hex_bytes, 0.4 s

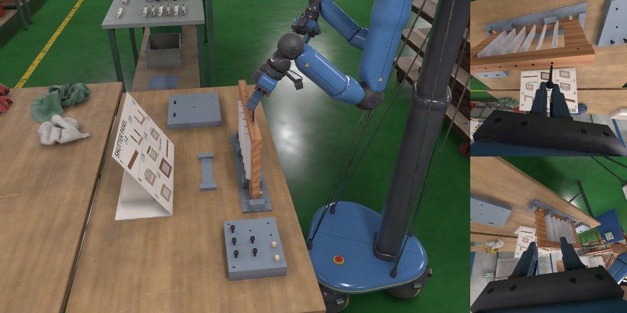R 232 640 1634, -45 68 -58, 79 0 -61, 45. L 41 628 1149, -48 87 12, -24 1 -97, 12. Base. Camera 982, -1 59 81, 100 2 0

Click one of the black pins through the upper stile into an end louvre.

80080080080080080085B83880186E8088207FBFEF800800800
